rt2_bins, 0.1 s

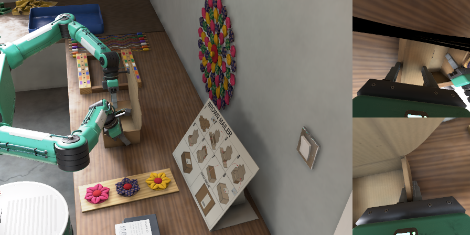R 605 -133 821, 47 1 -88, 2 -100 -1, 9. L 579 77 877, 1 -35 -94, 2 -94 35, 60. Base. Camera 478 -1476 1963, 20 77 -60, 97 -23 3

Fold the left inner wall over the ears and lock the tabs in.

0 128 128 128 128 128 128 237 128 127 126 142 127 128 117 128 128 128
